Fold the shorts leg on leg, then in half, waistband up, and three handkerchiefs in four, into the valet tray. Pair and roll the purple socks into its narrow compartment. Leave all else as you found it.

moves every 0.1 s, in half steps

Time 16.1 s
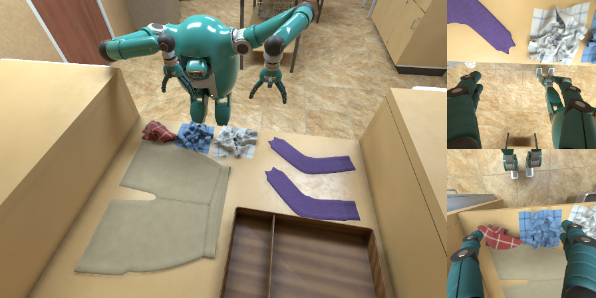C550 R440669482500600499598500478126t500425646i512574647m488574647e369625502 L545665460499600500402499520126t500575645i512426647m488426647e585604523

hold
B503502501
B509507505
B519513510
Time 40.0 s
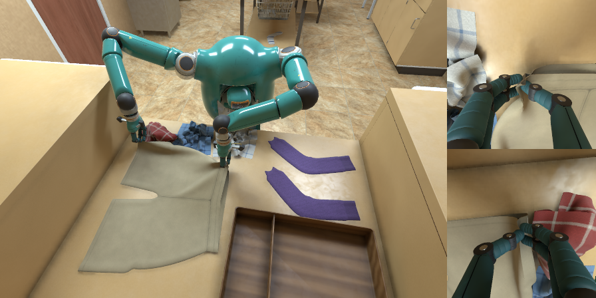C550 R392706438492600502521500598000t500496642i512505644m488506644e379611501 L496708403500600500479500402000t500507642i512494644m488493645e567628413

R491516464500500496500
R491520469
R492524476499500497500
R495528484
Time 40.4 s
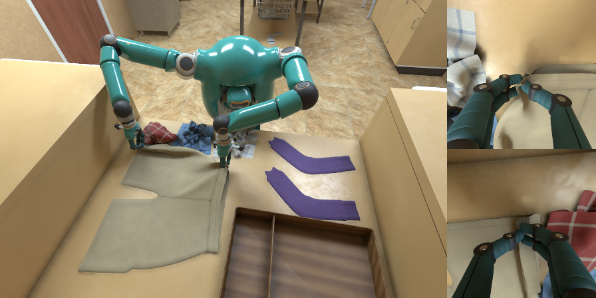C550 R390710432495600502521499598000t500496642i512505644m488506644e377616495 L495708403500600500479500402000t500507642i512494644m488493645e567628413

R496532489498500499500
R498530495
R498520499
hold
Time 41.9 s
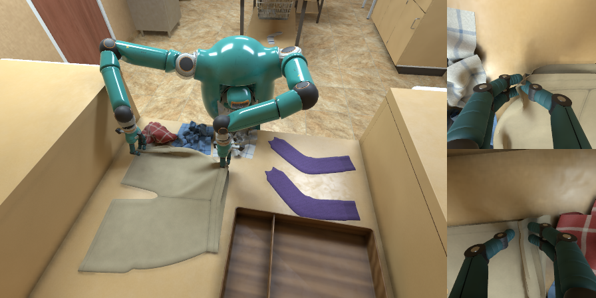C550 R390715431495600501521500598023t500479646i512519647m488520646e376619493 L496708403500600500479500402000t500507642i512494644m488493645e567628413

Ri500503500m500507500
R500498500t500496499i500504500
R500496500m500501500
R501492503t500495500i500504500m500502500
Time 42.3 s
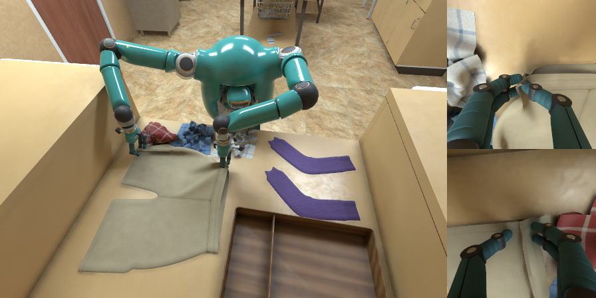C550 R390715431495600501521500598031t500476645i512524647m488525646e376619493 L495708403500600500479500402000t500507642i512494644m488493645e567628413

R502486505m500501500
R501484507t500497500i500503500m500502500
R500486509t500498500
R500490509i500502500m500502500
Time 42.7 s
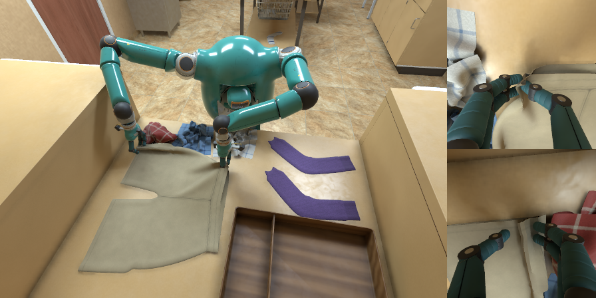C550 R390712433495600501521500598037t500472645i512527647m488527647e377617495 L496708403500600500479500402000t500507642i512494644m488493645e567628413

R502494510t500499500m500501500
R501496512t500499500m500501500
R502496514
R502498510
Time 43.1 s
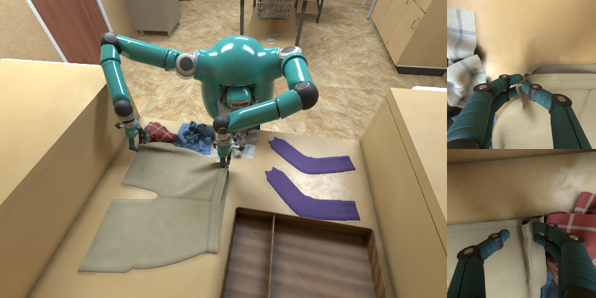C550 R390711435495600501521500598039t500471645i512528647m488528647e377615497 L496708403500600500479500402000t500507642i512494644m488493645e567628413

R502498505
hold
R500500500
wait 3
R502508505
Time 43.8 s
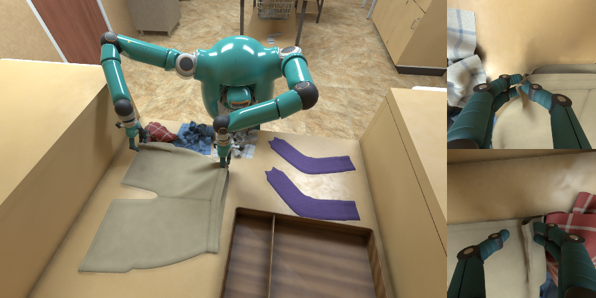C550 R391711436495600501521500598039t500471645i512528647m488528647e378615497 L496708403500600500479500402000t500507642i512494644m488493645e567628413

R505516512
R507520517
R505518521
R506512523
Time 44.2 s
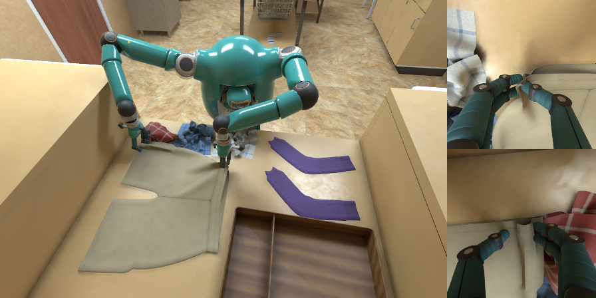C550 R392714439495600501521500598039t500471645i512528647m488528647e378614498 L496708403500600500479500402000t500507642i512494644m488493645e567628413

R507508526
R505504525
R505502525i500501500
hold
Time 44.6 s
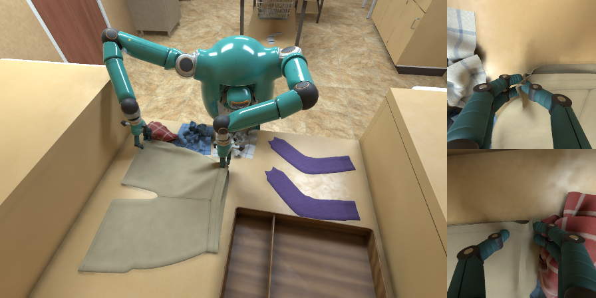C550 R393715444495600501521500598039t500471645i512528646m488528646e379612500 L496708403500600500479500402000t500507642i512494644m488493645e567628413

R502500505
hold
Rm500501500
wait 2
R499496502m500499500
R502492505t500505499i500497499m500496499
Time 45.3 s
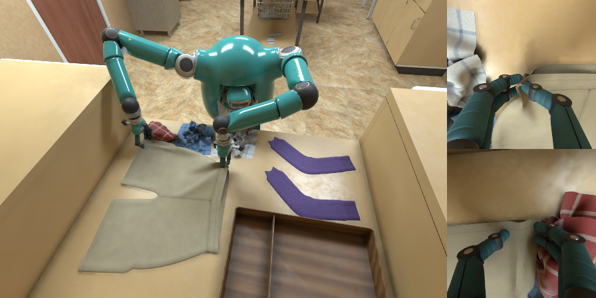C550 R393715445495600501521500598039t500471645i512528646m488528646e379611501 L496708403500600500479500402000t500507642i512494644m488493645e567628413

R504492509t500503500i500497500m500497500
R505496512t500504500i500497500m500497500
R504502513t500510497i500491498m500492498
R503504513t500501500i500499500m500499500
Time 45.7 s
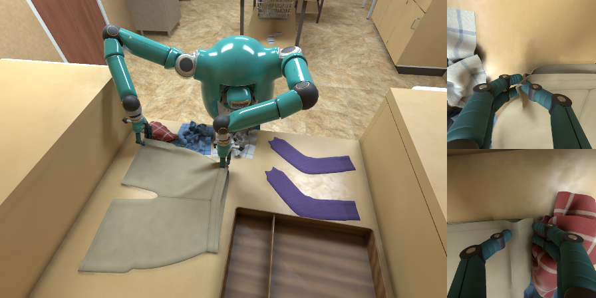C550 R394714447495600501521500598029t500477645i512524646m488523646e380609503 L496708403500600500479500402000t500507642i512494644m488493645e567628413

R501506507t500507498i500494499m500495499
R501508503t500510497i500492498m500492498
Rt500510497i500493498m500493498
Rt500504500i500496500m500496500
